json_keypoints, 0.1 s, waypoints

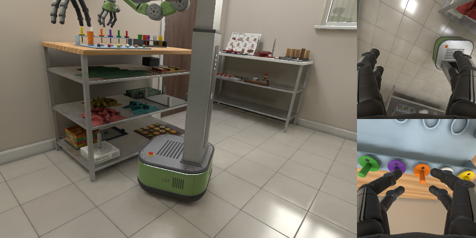R 614 -150 1004, 33 -9 -94, 24 97 -1, 49, tips 18 -33 147, 18 33 147, -18 32 146, -18 -32 146. L 333 505 987, 0 0 -100, 0 -100 0, 126, tips 18 74 147, 18 -74 147, -18 -74 147, -18 74 147. Base. Camera -342 1299 962, 25 -91 -34, -95 -29 7
{"right": {"points": [574.7, -139.2, 1117.1, 605.8, -183.5, 1004.5, 622.7, -116.1, 1004.1], "thumb": [18.2, -32.7, 146.6], "index": [18.4, 32.7, 146.6], "middle": [-18.4, 32.2, 146.4], "ring": [-18.4, -32.1, 146.4]}, "left": {"points": [333.2, 505.1, 1106.6, 333.0, 432.0, 986.6, 332.9, 578.1, 986.5], "thumb": [18.4, 74.0, 146.6], "index": [18.4, -74.1, 146.5], "middle": [-18.4, -74.1, 146.5], "ring": [-18.4, 74.1, 146.5]}, "base": [0.0, 0.0, 0.000]}

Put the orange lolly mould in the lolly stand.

{"right": {"points": [580.4, -59.4, 1113.0, 611.4, -103.5, 1000.3, 629.1, -36.4, 1000.2], "thumb": [18.2, -32.5, 146.6], "index": [18.4, 33.8, 146.6], "middle": [-18.4, 32.1, 146.6], "ring": [-18.4, -32.0, 146.2]}, "left": {"points": [333.0, 505.3, 1106.4, 332.9, 432.1, 986.5, 332.9, 578.2, 986.3]}, "base": [-0.2, 0.0, 0.000]}
